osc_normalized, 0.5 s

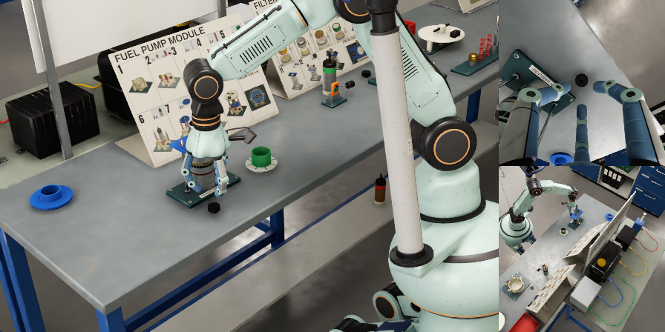R 281 397 72, 0 1 -100, -31 95 1, 41, tips 0 -29 147, 25 14 147, -25 14 146. Base. Camera -765 1224 910, 64 -57 -51, -69 -72 -5

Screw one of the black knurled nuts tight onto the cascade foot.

[0.005, -0.003, -0.297, 0.000, 0.000, 0.000, 0.41, 0.000, 0.000, 0.000, 0.000, 0.000, 0.000, 0.000, 0.000, 0.000, 0.000, 0.000, 0.000]
